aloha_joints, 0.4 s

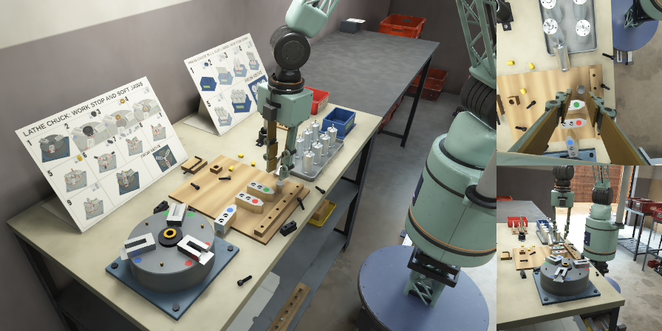R joints -41 28 125 3 26 143, 482 402 104, 1 3 -100, -97 24 0, 38. Torso joints 77. Base. Camera 94 1133 701, 45 -67 -58, -83 -56 1
[-0.715, 0.481, 2.185, 0.046, 0.449, 2.490, 0.21, 0.077, 0.000, 0.000, 0.000]

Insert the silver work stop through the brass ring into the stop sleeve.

[-0.715, 0.487, 2.187, 0.042, 0.441, 2.495, 0.22, 0.077, 0.000, 0.000, 0.000]
